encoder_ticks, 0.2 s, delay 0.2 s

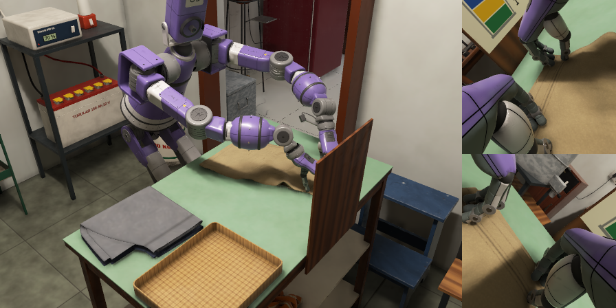R joints 105 7 -72 43 47 -51 19, 749 -37 819, 11 -11 -99, 94 34 6, 14, tips 15 33 125, 21 61 125, 4 62 125, -12 62 122. L joints 118 22 -105 49 112 -40 -23, 712 109 819, 1 0 -100, -76 65 0, 20, tips 15 -29 124, 21 -64 125, 4 -64 125, -13 -59 122. Torso joints 348. Base. Camera 1353 -1155 1766, -55 63 -54, 76 65 -2
3240,2127,1233,2540,2581,1467,2260,14,15,33,125,21,61,125,4,62,125,-12,62,122,3389,2301,859,2601,3319,1594,1789,20,15,-29,124,21,-64,125,4,-64,125,-13,-59,122,348,0,0,2048

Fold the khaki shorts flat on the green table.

3240,2113,1238,2498,2581,1505,2241,14,15,32,124,21,61,126,4,62,125,-13,62,122,3378,2282,874,2556,3332,1579,1758,21,15,-29,124,22,-64,125,4,-64,125,-13,-59,122,348,0,0,2048
